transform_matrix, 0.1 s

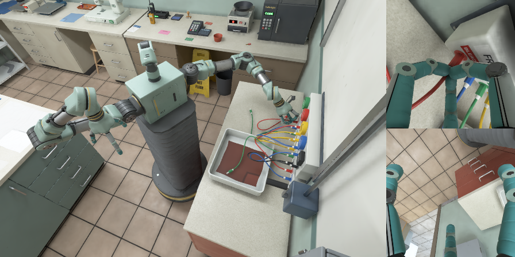R 215 -346 441, 0 0 -100, 57 82 1, 142, tips 0 -82 147, 71 41 147, -71 41 147. L 568 573 107, 62 26 -74, 69 26 67, 2, tips 0 7 129, 9 -5 134, -9 -4 134. Base. Camera 852 -349 1132, -51 33 -79, 63 77 -8
right matrix: -0.820 0.572 0.003 0.215 0.572 0.820 0.004 -0.346 0.000 0.005 -1.000 0.441; gripper: 0.142; thumb: 0.000 -0.082 0.147; index: 0.071 0.041 0.147; middle: -0.071 0.041 0.147
left matrix: -0.366 0.693 0.621 0.568 0.930 0.257 0.261 0.573 0.021 0.674 -0.739 0.107; gripper: 0.002; thumb: 0.000 0.007 0.129; index: 0.009 -0.005 0.134; middle: -0.009 -0.004 0.134
base: 0.000 0.000 0.000

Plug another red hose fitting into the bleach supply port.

right matrix: -0.820 0.572 0.002 0.216 0.572 0.820 0.002 -0.346 0.000 0.003 -1.000 0.441
left matrix: -0.367 0.678 0.638 0.579 0.930 0.250 0.269 0.579 0.023 0.692 -0.722 0.109; gripper: 0.000; thumb: 0.000 0.004 0.127; index: -0.005 0.003 0.123; middle: 0.007 0.004 0.123
